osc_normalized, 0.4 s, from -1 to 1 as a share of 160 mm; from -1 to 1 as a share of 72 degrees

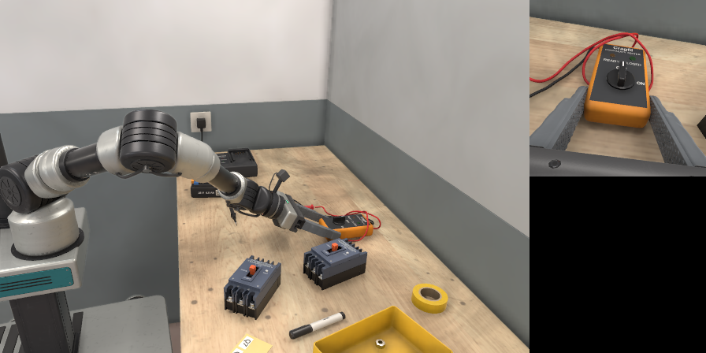R 727 -61 25, 88 -7 -47, -8 -100 0, 76. Camera 258 -973 617, 27 88 -40, 96 -29 0

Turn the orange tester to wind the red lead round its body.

[0.000, 0.000, 0.001, 0.001, 0.008, 0.000, -0.53]
